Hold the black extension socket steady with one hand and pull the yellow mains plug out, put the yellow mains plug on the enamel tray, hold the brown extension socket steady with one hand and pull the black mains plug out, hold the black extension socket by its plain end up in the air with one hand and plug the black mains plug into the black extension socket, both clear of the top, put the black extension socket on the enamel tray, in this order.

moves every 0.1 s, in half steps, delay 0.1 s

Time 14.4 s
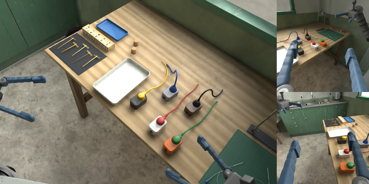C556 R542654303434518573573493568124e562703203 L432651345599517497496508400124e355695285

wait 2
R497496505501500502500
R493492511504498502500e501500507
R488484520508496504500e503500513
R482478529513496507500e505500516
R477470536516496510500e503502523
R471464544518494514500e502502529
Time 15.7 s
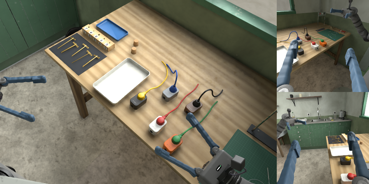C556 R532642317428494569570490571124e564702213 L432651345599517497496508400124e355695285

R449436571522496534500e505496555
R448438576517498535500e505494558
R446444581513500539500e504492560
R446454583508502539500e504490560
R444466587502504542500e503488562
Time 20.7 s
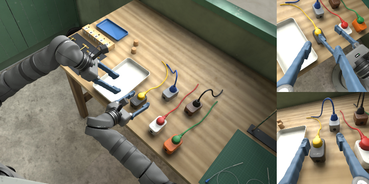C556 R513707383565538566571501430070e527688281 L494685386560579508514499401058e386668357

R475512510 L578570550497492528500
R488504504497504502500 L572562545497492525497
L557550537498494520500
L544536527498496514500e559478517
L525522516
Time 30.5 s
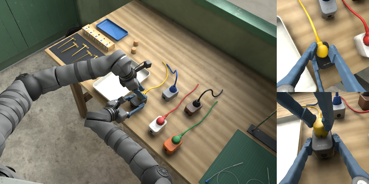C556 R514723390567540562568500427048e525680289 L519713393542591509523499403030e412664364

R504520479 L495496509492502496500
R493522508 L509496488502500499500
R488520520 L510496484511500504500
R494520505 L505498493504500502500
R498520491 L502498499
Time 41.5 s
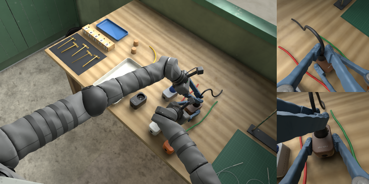C556 R580723383566555551561501420049e568674273 L586710385570571488482501402008e473653345

R499520496 L500494503497500500500
R491520507 L510494490504500502500
R499520498 L501494502504500502500
R508520484 L493492513498500497500
R499520496 L500492503496502498500
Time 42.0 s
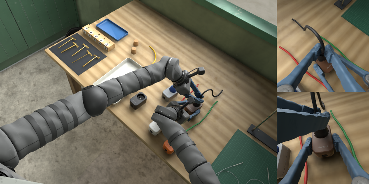C556 R580723383567555550560501420049e567674274 L586709385569572489482502402008e473653345

R491520507 L510494490503500500500
R499520498 L501494502503500500500
R508520484 L491492512498500497500
R499520496 L498492501499500498500
R491520507 L510492490502500503500
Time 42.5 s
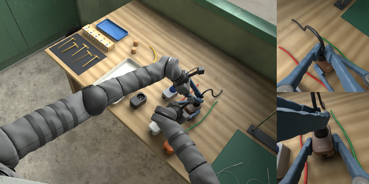C556 R580723383566555551561500421049e568674273 L585709385570570487482499402008e472653345

R500520500 L501494502501500502500
R508520484 L493492513
R499520493e503498498 L500492503
R491520507 L510492490503500500500
R500522500 L501492502503500500500
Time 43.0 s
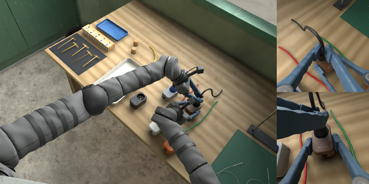C556 R580723383566555551561500421049e568674273 L585709385570570487482499402008e473652345

R508522484 L493492513499500498500
R499522493 L498492501
R491522507 L510492490503500500500
R499522498 L501492502503500500500
R509522485 L493492513499500498500
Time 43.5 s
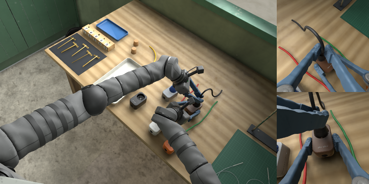C556 R580723383566555551561500421049e568674273 L586709385570571488482500402008e473652345

R499522493 L500492503499500498500
R491522507 L510492490503500500500e505504493
R499522498 L501492502503500500500
R508522484 L491492512498500497500
R498522494 L498492501499500498500
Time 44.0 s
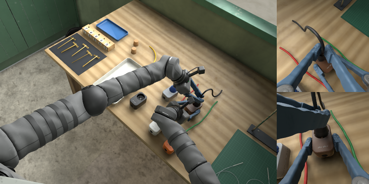C556 R580723383567555550560500420049e567674274 L586708385569571488482501402008e473653345

R491522507 L510492490501500502500
R499522498 L501492502501500502500
R508522484 L491492515
R499522493 L500492503
R491522507 L510494490503500500500
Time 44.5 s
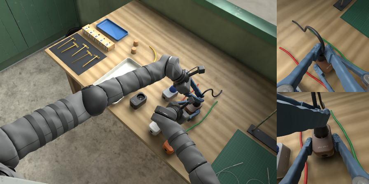C556 R580723382566555551561500421049e568674273 L585708385570570487482499402008e473652345

R499522498 L503494500503500500500
R508522484 L488494514499500498500
R498522494 L497496502497500500500
R489522509 L509496488502500503500
R500522500e497498505 L503496500501500502500
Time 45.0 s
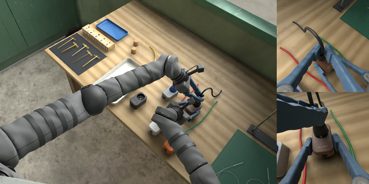C556 R580723382566555551561500421049e568675273 L585707385570570487482499402007e472653346

R509522485 L491496515
R499522496 L497496502
R489522509 L509498488504500502500
R491522507 L508498491504500502500
R498522497 L500500500500500500500
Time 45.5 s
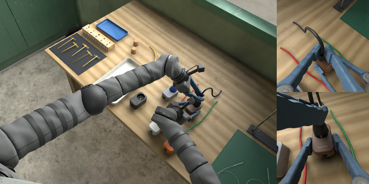C556 R580723383566555551561500420049e568674273 L586706385570571488482500402007e472652346

L497500502
R498522494
hold
hold
R499516496 L498494501
R499510498 L498484501
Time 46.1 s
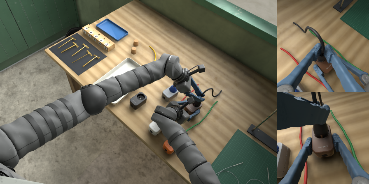C556 R580723383567555551560500420049e567674274 L586706385570570488482501402007e472653346

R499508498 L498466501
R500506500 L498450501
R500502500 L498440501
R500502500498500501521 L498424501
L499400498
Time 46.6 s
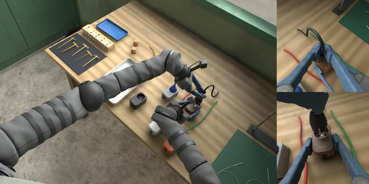C556 R580723383566556550561500420049e568674274 L586698385570571488483501402007e470651348

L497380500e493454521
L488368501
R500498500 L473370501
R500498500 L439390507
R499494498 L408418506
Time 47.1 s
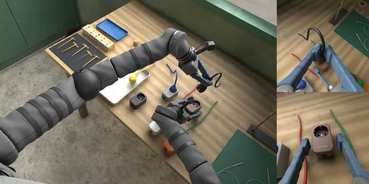C556 R580723383566556550561500420070e567674274 L584673386570571488483501401007e466642354

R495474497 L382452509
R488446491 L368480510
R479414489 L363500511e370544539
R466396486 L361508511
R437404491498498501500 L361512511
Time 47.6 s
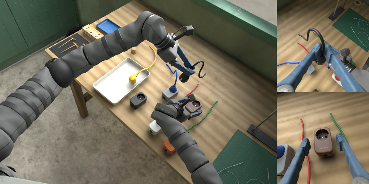C556 R578715382566556550561500421070e569673273 L560662387570570489483501401007e441645366

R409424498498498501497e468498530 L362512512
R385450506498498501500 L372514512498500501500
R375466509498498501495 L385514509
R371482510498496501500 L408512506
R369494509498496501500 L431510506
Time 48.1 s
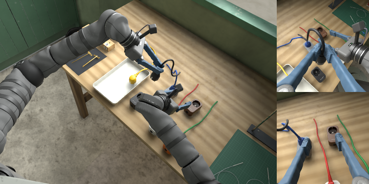C556 R559700381564557551562500422065e562673278 L531664390570571489484501401007e414652369

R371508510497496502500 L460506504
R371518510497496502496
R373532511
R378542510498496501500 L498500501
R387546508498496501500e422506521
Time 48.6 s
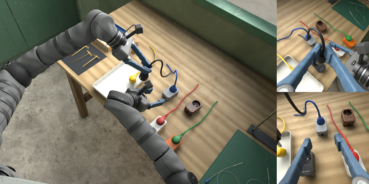C556 R530702383561559552565500424061e543678286 L522665390570571488483500401007e406653368

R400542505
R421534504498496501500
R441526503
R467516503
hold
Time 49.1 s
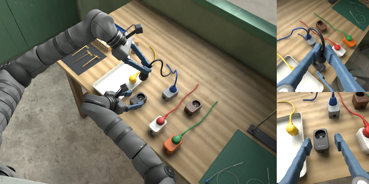C556 R510710384560560553566499425061e528679290 L521665390570571488483500401007e405652368

hold
hold
hold
R501504502501500502500
R508522507
R516540513
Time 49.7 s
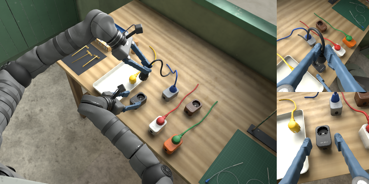C556 R508711385559561553567500426061e526679290 L521665390570571488483500401007e405653368

R521550517
R520548520
R519544518
R518540516
R511526511
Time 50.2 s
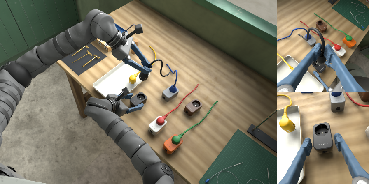C556 R512722389560560553566500425061e527678290 L521666390570571488483500401007e405653368

hold
R501504502
hold
hold
R499500498500500500460
R499500498500500500460
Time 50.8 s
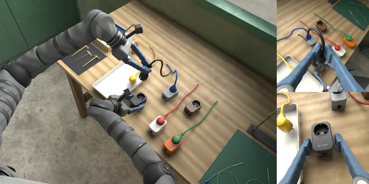C556 R513724390559560553567500426061e527677291 L521665390570571488483500401007e405653368

R500500500500500500460
hold
hold
R500500500500500500460
R500500500500500500490
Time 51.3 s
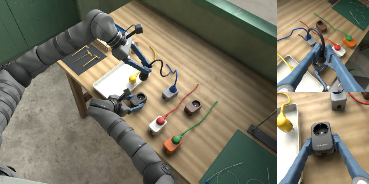C556 R513724390559560553567500426049e527677291 L521665390570571488483500401007e405653368

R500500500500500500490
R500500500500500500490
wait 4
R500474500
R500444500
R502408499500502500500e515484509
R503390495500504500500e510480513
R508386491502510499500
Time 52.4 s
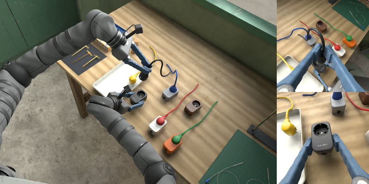C556 R513716389559561553567500426049e529676291 L521665390570571488483500401007e405653368

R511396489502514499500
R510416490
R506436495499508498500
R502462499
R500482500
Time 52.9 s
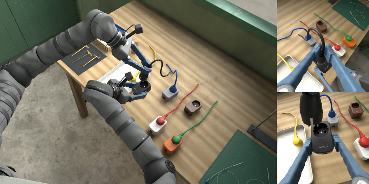C556 R515695388562561550562501421049e527673293 L522666390570571488483500401007e405653368

hold
hold
hold
R499500498497500505500 L499500498497500487500
R496498498491500512500 L497500500496500472500
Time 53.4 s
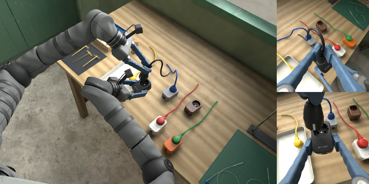C556 R515693388563561549561500421049e526673294 L522665390570570488483500401007e405653368

R495496497488500517500 L494502499493500465500e465570469
R495496497488500517500 L494502499493500465500
R498496497491500512500
L500500500499498488500
hold
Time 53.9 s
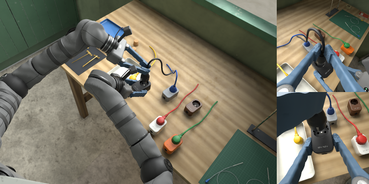C556 R514692387556570544561501421049e525672294 L521666390583554486483500401007e400664363

hold
hold
L498502497500502500500
R500500500 L496508495500502497500
L496518495500502500500
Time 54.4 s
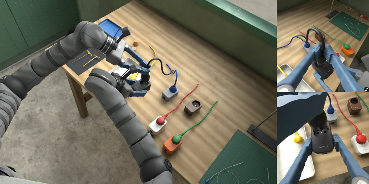C556 R514692387556571544561501421049e525672294 L521666390584553486484500401007e399665362

L499526498501500502500
L500528500
L500528500
L500524500
L503520500500500503500
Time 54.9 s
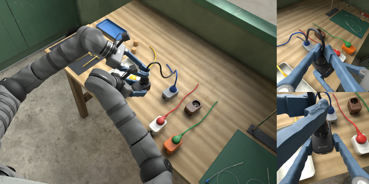C556 R514692387556571544561501421049e525672294 L520671390583553486483501401007e398667361

hold
hold
hold
hold
L500504500501500504500
L500508500502500509500
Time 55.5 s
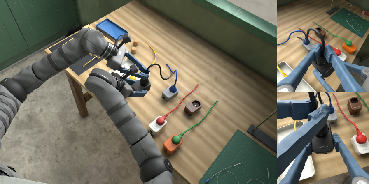C556 R514692387555571543561501421049e525672294 L521673390583554486483500401007e398667361

L500510500504500515500
L500510500503500520500
L500508500504500525500
L500506500504500525500
L500504500504500518500
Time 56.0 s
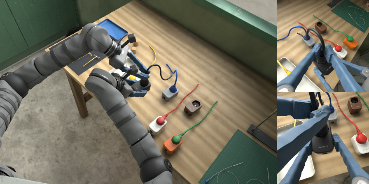C556 R514693387555571543561501421049e525672294 L521674390575565487483501401007e401663363

hold
hold
hold
R508494494 L492508506498500501500
R511492491 L489510509
R502490506 L501512494501500502500
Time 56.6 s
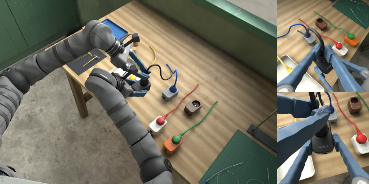C556 R514693387555571543561501421049e525672294 L521674390572569488483501401007e403659365

R490488520 L511514481505498503500
R499486506 L499514496502500503500
R512488483 L486514508494502499500
R503490495 L498514497494502499500
R492492516 L510514484500500503500
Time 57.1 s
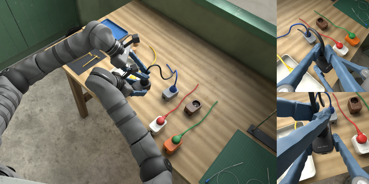C556 R514692386554572544562501422049e525672294 L520675390572568487482500402007e402659365

R501490507 L499510498
R512490486502500499500e514508492 L486510508496500501500
R502492496 L496512495496502501500
R492494516 L509512485500500503500
R501492507 L500510497
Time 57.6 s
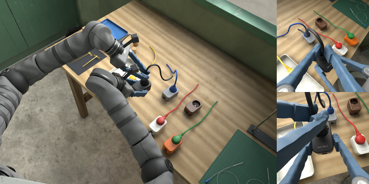C556 R515692386555571543562500422049e526672294 L520675390572568488483500401007e402659365

R512492486 L488510507497500500500
R503492495 L498510494497502500500e501512494
R491494517 L508512484500500503500
R499494506 L499510498500500503500
R512492486 L488510507494500499500
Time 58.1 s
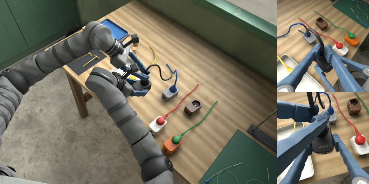C556 R514692388556571543560501420049e525671295 L521675390571569490484503401007e402659365

R503492495 L498510494496502501500
R492494516 L510512484502500503500
R499492506 L499510498502500503500
R510492484 L486510508496500501500
R502492496 L498510497496502501500
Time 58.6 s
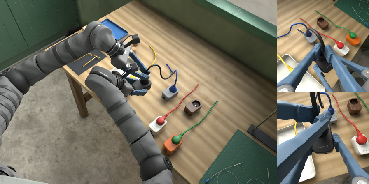C556 R514691388556571543560501420049e525671295 L521675390571569490484503401007e402659365

R492494516 L510512484500500503500
R501492507 L499510498501500502500
R510492484 L488510507497500500500
R502494496 L496512495
R492494516 L510512484501500504500
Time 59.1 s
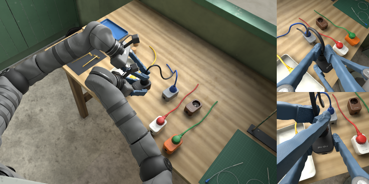C556 R514691387555571543561501421049e525672295 L520675390572569489483501401007e402659365

R501492507e502490506 L499510498501500504500
R512492486e517510492 L489510509496500501500
R502492496 L498512494497502500500
R490494516 L509512485501500502500
R499492506 L499510498501500502500
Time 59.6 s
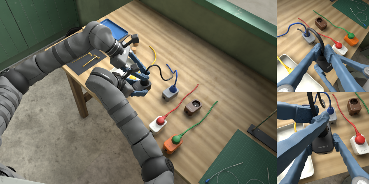C556 R515691387555572543562500422049e526671295 L520676390572568488483500401007e402659365

R510492484 L488510507496500501500
R503492495 L498512494496500501500
R492492516 L510512484502500503500
R501492507 L499510498502500503500
R512492486 L486510508496502501500
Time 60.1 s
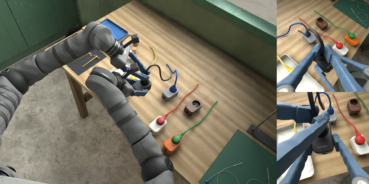C556 R515691387556571543561500421049e525671295 L521676390572569490484502401007e402659365

R502492496 L498512494496502501500e501512494
R492494516 L509512485500500503500
R499492506 L499512498501498502500
R510492484 L488510507494500499500
R502492496 L498512494496502501500
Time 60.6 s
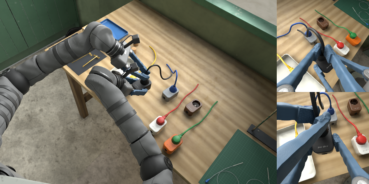C556 R514691388556571543560501420049e525670295 L521676390571569490484502401007e402659365

R492492516 L510512484501500504500
R501492507 L499510498502500503500
R512492486e515510493 L488510507497502500500
R502494496 L498512494496502501500
R492494516 L510512484501500504500
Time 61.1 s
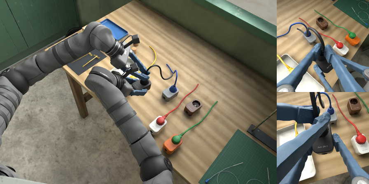C556 R514691387555571543561501421049e525671295 L520676390572569489483501401007e402659365

R499492506 L499510498501500502500
R512492486 L488510507496500498500
R502492496 L498512494497500500500
R491492517 L509512485501500504500
R499492506 L499510498501500504500
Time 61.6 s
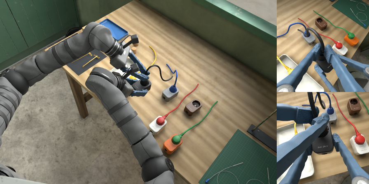C556 R515691386555572543562500422049e526671295 L520676390572568488483500401007e402660365

R510492484 L488510507496502501500
R503492495 L498512494
R491492517 L510512484501500502500
R501492507 L499512498502498503500
R512492486 L488510507497500500500
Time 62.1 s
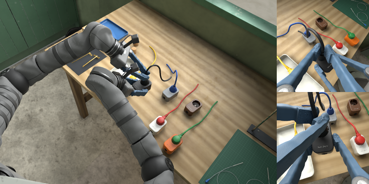C556 R514691387556571543561500421049e525670295 L521676390572569489483501401007e402659365

R502492496 L498512494496502501500
R491492517 L509512485501500504500
R499492506e502490506 L499512498501500504500
R510492484 L488510507496500501500
R502492496 L498512494496502498500
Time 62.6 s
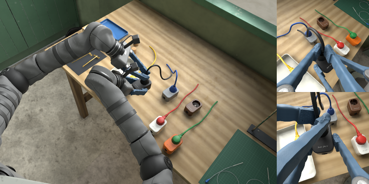C556 R514691388556571543560501420049e525670296 L521676390571570490484502401007e402658365

R491492517 L509512485501500502500e509512495
R499492506 L499512498502500503500
R512492486 L488512507496500501500
R503492495 L498512494496502501500
R491492517 L510512484501500504500
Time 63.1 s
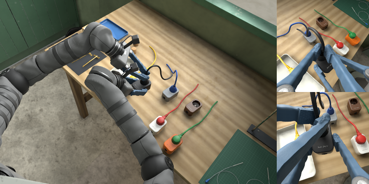C556 R514691387555572543561501421049e526671295 L520676390572569489483501401007e402660365

R501490507 L499510498502500503500
R512490483 L486512508497500500500
R512492486 L490514503
R504492502 L497514500498500501500
R502492509 L500512500
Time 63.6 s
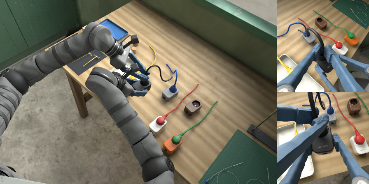C556 R515691386555572543563499422049e526671295 L520676390573568487483500401007e402660365

hold
hold
L498512494
hold
hold
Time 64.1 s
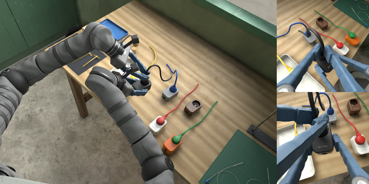C556 R514691387555571543561501421049e526671295 L520676390572569489483501401007e402659365

hold
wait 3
R501498502 L500504497
R501504502 L499496498
R501506502 L500494500
R500506500
